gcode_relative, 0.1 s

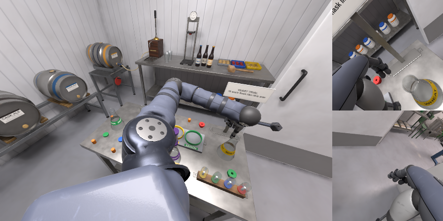R 516 -82 444, 0 0 -100, 100 0 0, 96, tips 15 -12 123, 21 106 124, 4 106 125, -13 107 122, -28 104 102. L 517 351 219, 0 1 -100, -66 -75 0, 60, tips 15 -9 124, 23 -85 125, 6 -84 125, -10 -40 66, -21 -39 60. Head 75 41. Camera 73 81 694, 20 73 -66, 96 -27 0

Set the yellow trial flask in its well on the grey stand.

T2 G91 G1 X6.8 Y-5.3 Z-2.0 A0.0 B-0.1 C-1.1 S60.6
